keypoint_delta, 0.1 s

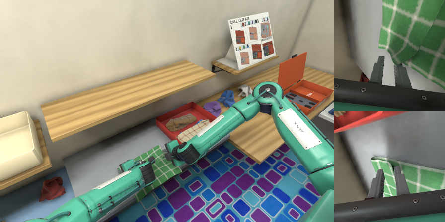R -9 733 600, -45 70 56, 39 71 -58, 20. L -205 732 480, -57 69 44, 39 70 -59, 20. Base. Camera 1605, 0 61 79, 100 1 0

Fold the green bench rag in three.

R503500495500500500500500500 L504500495 B500500500
